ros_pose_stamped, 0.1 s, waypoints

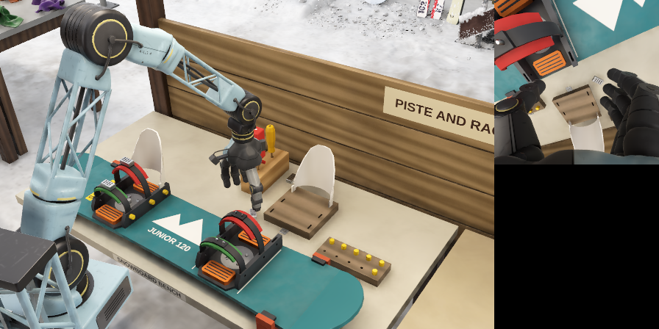R 589 -254 184, -3 1 -100, 69 73 -1, 108, tips 0 -71 176, 30 63 178, 0 61 178, -30 61 178. Base. Camera -652 -810 1239, 75 33 -58, 36 -93 -6
pose: {position: {x: 0.5890, y: -0.2544, z: 0.1843}, orientation: {x: -0.371, y: -0.929, z: -0.001, w: 0.016}}
gripper: {position: 0.1083}
thumb: {thumb_x: 0.0000, thumb_y: -0.0707, thumb_z: 0.1761}
index: {index_x: 0.0303, index_y: 0.0627, index_z: 0.1779}
middle: {middle_x: 0.0000, middle_y: 0.0609, middle_z: 0.1777}
ring: {ring_x: -0.0303, ring_y: 0.0608, ring_z: 0.1776}
base: {forward: 0.0000, left: 0.0000, turn_left: 0.000}

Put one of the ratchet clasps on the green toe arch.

pose: {position: {x: 0.6214, y: -0.2458, z: 0.1502}, orientation: {x: -0.427, y: -0.904, z: -0.001, w: 0.008}}
gripper: {position: 0.0903}
thumb: {thumb_x: 0.0000, thumb_y: -0.0617, thumb_z: 0.1761}
index: {index_x: 0.0303, index_y: 0.0507, index_z: 0.1779}
middle: {middle_x: 0.0000, middle_y: 0.0489, middle_z: 0.1777}
ring: {ring_x: -0.0303, ring_y: 0.0488, ring_z: 0.1776}
